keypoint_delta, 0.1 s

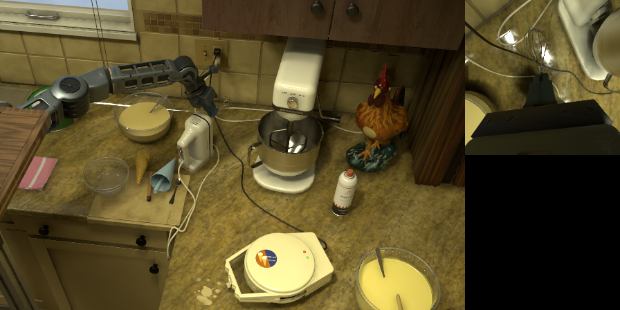R -42 1197 1376, 38 91 16, 78 -23 -58, 4. Camera 1357, 2 72 70, 100 -2 0

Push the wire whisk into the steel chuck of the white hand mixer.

R504499503503499497496501502
